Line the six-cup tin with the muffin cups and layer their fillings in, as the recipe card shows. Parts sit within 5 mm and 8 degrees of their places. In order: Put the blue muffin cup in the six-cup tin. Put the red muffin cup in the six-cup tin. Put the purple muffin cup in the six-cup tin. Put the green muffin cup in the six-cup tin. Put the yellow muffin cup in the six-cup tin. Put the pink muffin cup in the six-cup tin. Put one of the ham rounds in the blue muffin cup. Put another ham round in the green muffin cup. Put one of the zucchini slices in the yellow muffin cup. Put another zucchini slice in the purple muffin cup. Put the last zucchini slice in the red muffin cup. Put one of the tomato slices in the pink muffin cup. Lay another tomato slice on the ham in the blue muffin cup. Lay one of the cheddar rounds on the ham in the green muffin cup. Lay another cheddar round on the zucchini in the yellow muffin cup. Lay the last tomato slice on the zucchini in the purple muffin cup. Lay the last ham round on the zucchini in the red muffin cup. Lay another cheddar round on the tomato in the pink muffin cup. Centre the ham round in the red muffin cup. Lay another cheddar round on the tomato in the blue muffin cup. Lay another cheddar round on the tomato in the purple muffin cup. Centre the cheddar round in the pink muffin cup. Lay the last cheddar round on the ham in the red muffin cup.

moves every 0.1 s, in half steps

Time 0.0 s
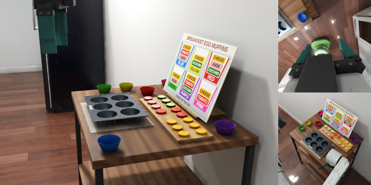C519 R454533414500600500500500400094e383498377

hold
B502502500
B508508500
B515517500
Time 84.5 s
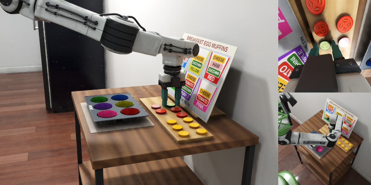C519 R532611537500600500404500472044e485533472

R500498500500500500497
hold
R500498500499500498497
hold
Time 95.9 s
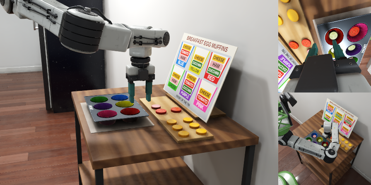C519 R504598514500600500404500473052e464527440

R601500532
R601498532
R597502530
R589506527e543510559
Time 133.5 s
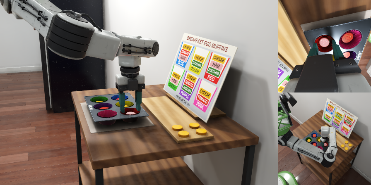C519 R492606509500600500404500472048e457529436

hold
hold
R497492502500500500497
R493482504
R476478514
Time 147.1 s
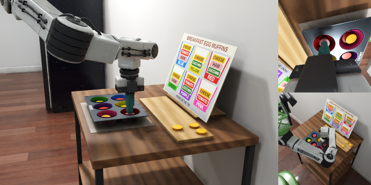C519 R491607510500600500404500473000e457531436

R500482500
R500488500
R500492500
hold
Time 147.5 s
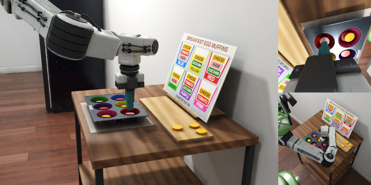C519 R492604510500600500404500472000e457529436

hold
hold
R503490498498500501540
R510480494498500501540
R531472482500500500540
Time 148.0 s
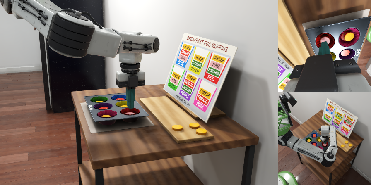C519 R492603509500600500404500472000e458528436

R553474468500500500540e499484494
R575482453500500500540
R583492448500500500539
R589496447
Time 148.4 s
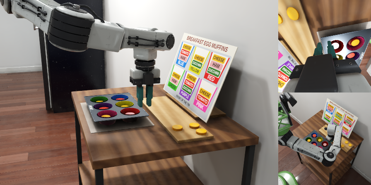C519 R507598500499600500404499472025e458524435

R591498446
R590498444
R588500445
R589500447
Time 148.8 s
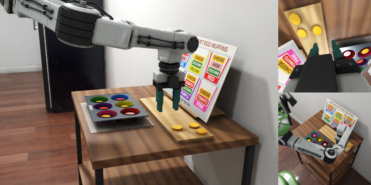C519 R526598489499600500404499472046e463523439

R588500448
R582504451
R576510455
R560516464
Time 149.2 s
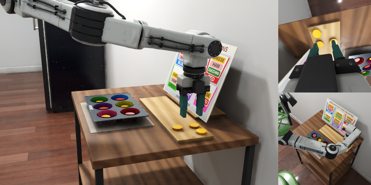C519 R544599478499600500404499472046e470523446

R542522474
R523522487
R510518494
hold
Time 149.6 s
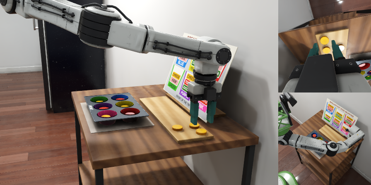C519 R550603475499600500404499472046e474525450

R500502500
hold
hold
hold
R500510500
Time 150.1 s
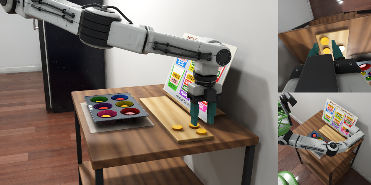C519 R550604475500600500404500472046e474526450

R498520501
R498528501
R500528500
R500524500
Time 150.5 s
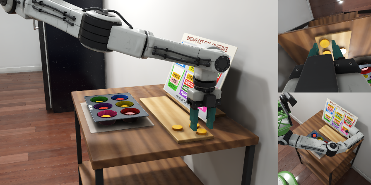C519 R550609475500600500404500472046e474528452

R500514500
hold
hold
R498500501500500500485
hold
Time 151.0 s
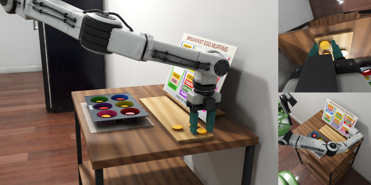C519 R550611475500600500404500472046e474529452

hold
hold
hold
hold
R500498500
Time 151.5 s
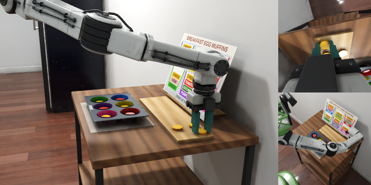C519 R550611475500600500404500472033e474530452

R500486500
R498472501
R486456512
R473448529e482478473
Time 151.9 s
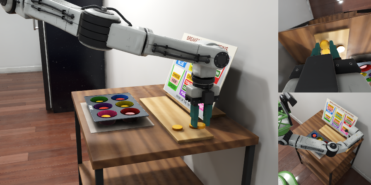C519 R549606476500600500404500472033e473527450

R453456550
R436470569
R425486579
R424496580
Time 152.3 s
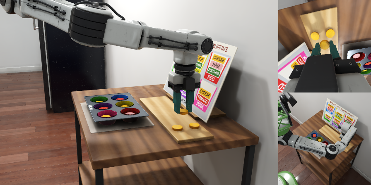C519 R535599491500600499404500472033e469524444

R424500580
R425500582
R426500581e500514504
R425500582e505514509
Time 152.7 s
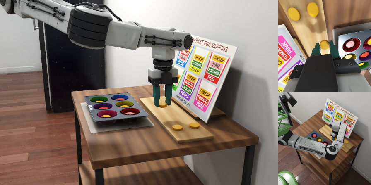C519 R521599506500600499404500472033e468525444

R424500580
R424500580
R425500579
R426500581
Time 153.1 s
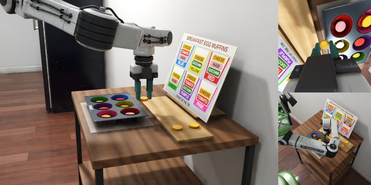C519 R502599525500600500404500473033e472527448

R426498581
R425500579e529524548
R428504576e527530551
R436510569
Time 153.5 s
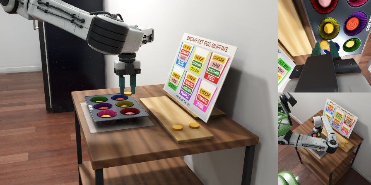C519 R489600539500600500404500472033e478531458

R448518555
R464526539
R481524520
R492518507
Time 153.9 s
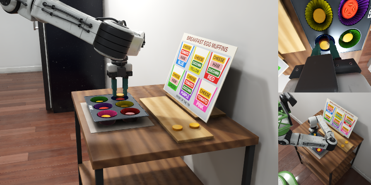C519 R481605548500600500404500473033e481536466

R498510501
hold
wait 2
R500500500500500500513
hold
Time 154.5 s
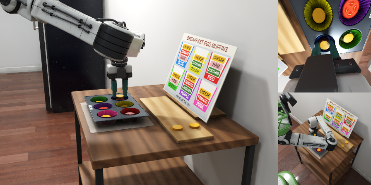C519 R481606548500600500404500473033e481537467

hold
hold
hold
hold
R502494499
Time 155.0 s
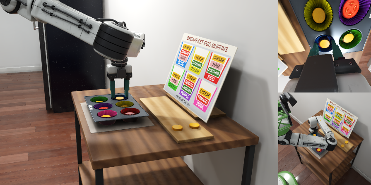C519 R481606548500600500404500472046e481537467

R502482496
R513472486
R532466468
R554468449
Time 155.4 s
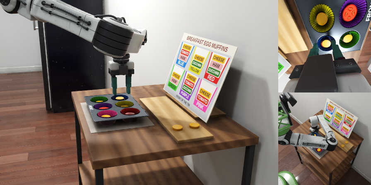C519 R484601545500600500404500472046e481533463

R567480436
R575492430e471482450
R577498429
R576498427
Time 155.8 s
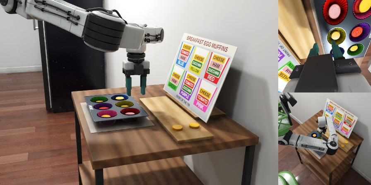C519 R499598531500600500404500473046e475528453

R576498427
R578500426
R579500428
R577500429
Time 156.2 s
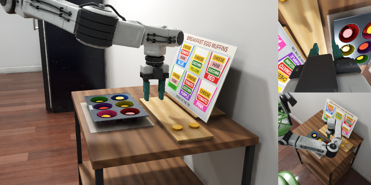C519 R516598515499600500404499472046e472525448

R577500429
R576500427
R576498427
R573500431
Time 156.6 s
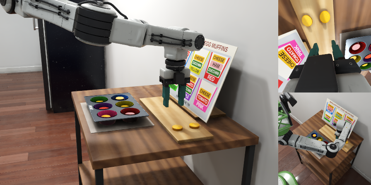C519 R532598500499600500404499472046e471523447

R569506435
R558514444
R545520458
R529522474
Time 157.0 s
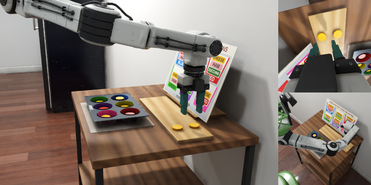C519 R544600489499600500404499472046e474524450

R514520488
R504514495
hold
hold
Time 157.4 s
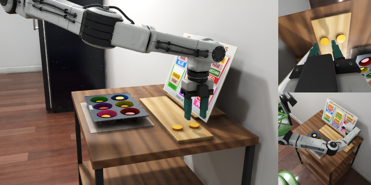C519 R547604486500600500404500472046e475526452

hold
hold
R498508501
R498520501
R498528501
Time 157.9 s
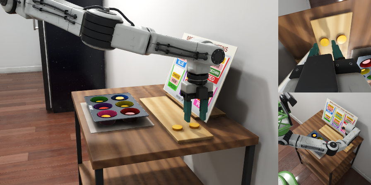C519 R547607487500600500404500472046e475527452

R500528500
R500522500e496520505
R500514500
R500506500
